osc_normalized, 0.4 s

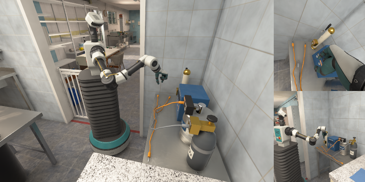R 489 -439 290, 7 1 -100, 92 39 7, 15, tips 15 26 124, 15 68 125, 7 44 74, -10 40 66, -21 39 59. Base. Camera 101 -1275 711, 19 85 -49, 97 -23 -1

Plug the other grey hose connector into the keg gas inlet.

[0.075, 0.049, -0.177, 0.340, -0.007, -0.561, 0.69, 0.000, 0.000, 0.000, 0.000, 0.000, 0.000, 0.000, 0.000, 0.000, 0.000, 0.000, 0.000, 0.000, 0.000, 0.000, 0.000, 0.000, 0.000]
